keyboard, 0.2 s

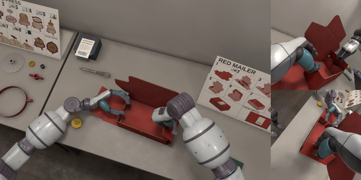R 111 1257 336, 35 93 -15, -85 38 35, 0, tips 22 48 152, 29 66 154, 6 66 155. L -100 1305 445, 86 27 -42, -48 21 -85, 38, tips 27 -32 153, 30 -88 154, 8 -93 155. Base. Camera 2194, -3 92 38, 100 3 0

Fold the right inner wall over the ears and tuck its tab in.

R> d1 thumb -1 -5 3 index 0 3 2 middle 0 2 1 L> z2 thumb 0 1 0 index 0 -1 0
